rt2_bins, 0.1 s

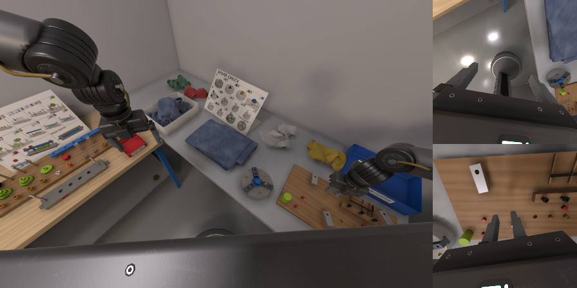R 311 -538 109, 0 0 -100, -49 -87 0, 26. L 431 238 369, 0 0 -100, 22 -97 0, 110. Base. Camera 124 -4 760, 60 -3 -80, -6 -100 0

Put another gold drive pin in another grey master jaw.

0 117 119 125 128 128 128 188 128 128 128 128 128 128 0 128 128 128
